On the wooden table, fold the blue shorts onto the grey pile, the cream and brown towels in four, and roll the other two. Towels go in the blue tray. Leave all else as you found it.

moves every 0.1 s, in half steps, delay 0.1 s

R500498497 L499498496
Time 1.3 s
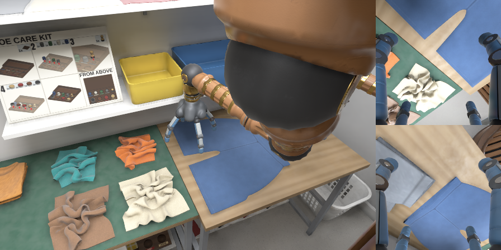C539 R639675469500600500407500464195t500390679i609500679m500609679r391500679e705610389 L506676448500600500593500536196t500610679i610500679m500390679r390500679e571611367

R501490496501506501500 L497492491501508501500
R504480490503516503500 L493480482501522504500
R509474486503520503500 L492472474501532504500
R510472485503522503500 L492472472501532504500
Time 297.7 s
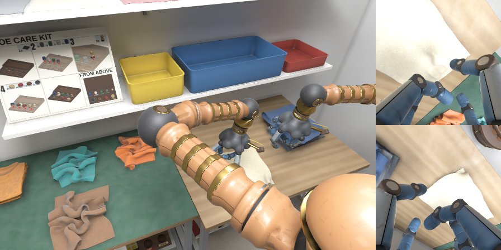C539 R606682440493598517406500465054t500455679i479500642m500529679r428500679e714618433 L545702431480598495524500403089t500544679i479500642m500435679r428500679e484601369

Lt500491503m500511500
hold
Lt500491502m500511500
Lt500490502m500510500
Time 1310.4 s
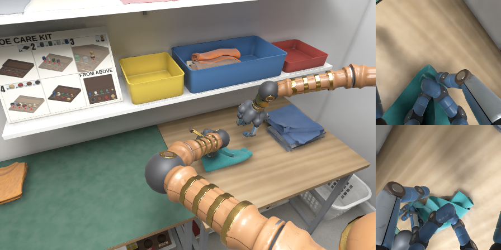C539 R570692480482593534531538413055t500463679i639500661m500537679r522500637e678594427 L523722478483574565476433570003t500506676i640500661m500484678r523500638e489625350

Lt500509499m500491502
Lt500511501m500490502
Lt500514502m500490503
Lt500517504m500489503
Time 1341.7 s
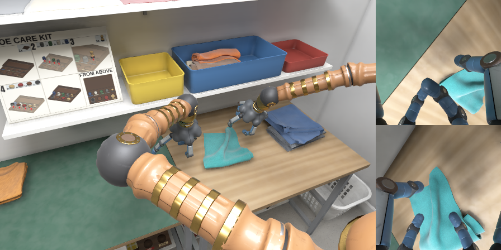C539 R572697494479586546529550418079t500448679i639500661m500547678r442500683e674589426 L499692445497596526468474591078t500556679i640500661m500459678r523500638e472592331

Rr516500496 Lm500489501
Rr516500495 Lm500490501
Rr515500494 Lm500494500
Rr515500494
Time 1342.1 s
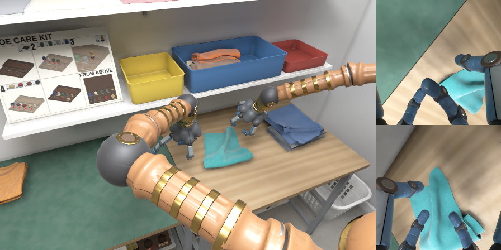C539 R572697494479586546529550418079t500448679i639500661m500547678r462500679e674589426 L499692445497596526468474591092t500557679i640500661m500446679r523500638e472592331

Rr515500493
Rr514500493
Rt500495500m500511500r507500500
Rr507500500
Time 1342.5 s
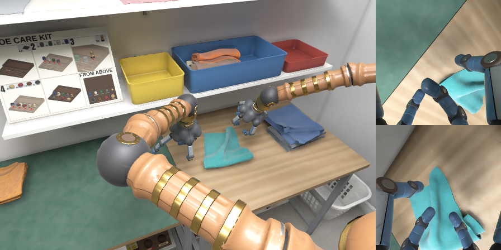C539 R572697494479586546529550418079t500448679i639500661m500547678r480500671e674589426 L499692445497597526468474591094t500557679i640500661m500443679r523500638e472592331

Rr513500491
Rr513500491
Rr513500491
Rr512500490
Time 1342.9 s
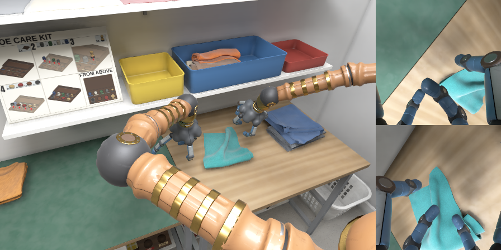C539 R572697494479586546529550418095t500443679i639500661m500557678r493500664e674589426 L499692445497597526468474591094t500557679i640500661m500443679r523500638e472592331

Rr512500489
Rr511500489
Rr510500490
Rr509500491
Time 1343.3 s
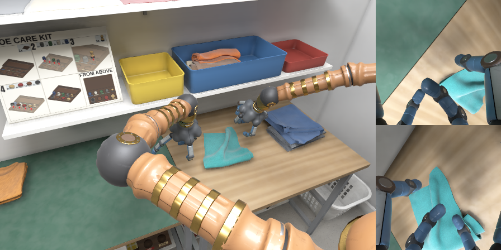C539 R572697494479586546529550418095t500443679i639500661m500558678r506500653e674589426 L499692445497596526468474591094t500557679i640500661m500443679r523500638e472592331

Rr508500492
Rr508500493
Rr508500493
R503498494497500500500r506500494 L507500499
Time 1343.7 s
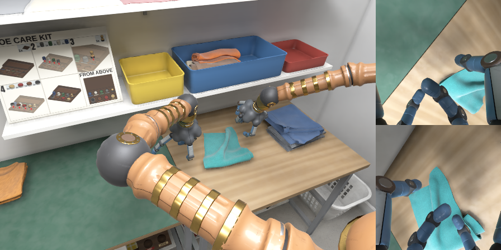C539 R572697494479586546529550418095t500443679i639500661m500558678r517500643e674589426 L499692445497597526468474591094t500557679i640500661m500443679r523500638e472592331

R499500476489500497500 L532506507497500497500
R498502458479498495500 L559516518493500496500
R496504448475498494500 L572520522490500496500e540522558
R499506448473500493500 L575520522492500494500e542524557
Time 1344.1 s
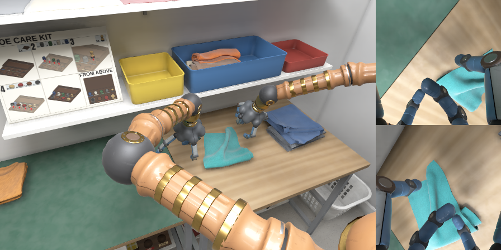C539 R571698489480590538530543415095t500443679i639500661m500558678r522500638e674589426 L505694447499597524468477592094t500557679i640500661m500443679r523500638e475594336

R498504446472498494500e482518501 L573518521492502494500e543528556
R495506446473498495500 L570520518492502494500e543530553
R492516452477498494500 L561526513492500494500e543532550
R491530459482500496500 L549534511492500494500
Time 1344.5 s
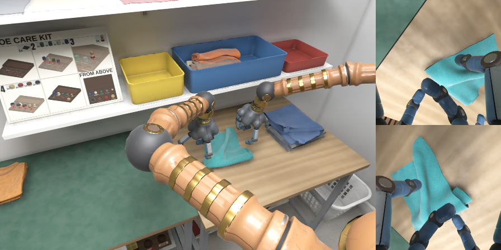C539 R571699477484597519532523408095t500443679i639500661m500558678r522500637e672591427 L522699452503599516468486593094t500557679i640500661m500443679r523500638e483598347

R489536466484500496500 L542534509493500496500
R491534467484500496500 L544534508492500497500
R489534463483500497500 L544534508492500497500
R491530467486500497500 L541532508493500496500
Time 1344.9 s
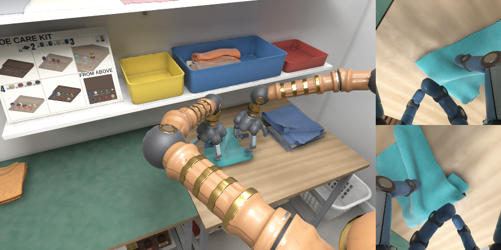C539 R568707468488599506533510406095t500443679i639500661m500558678r522500637e668598427 L532707455507599509467493594094t500557679i640500661m500443679r523500638e491605354

R496518479 L524518505
hold
R500498497500500500500 L500496497
L501496496500500500500
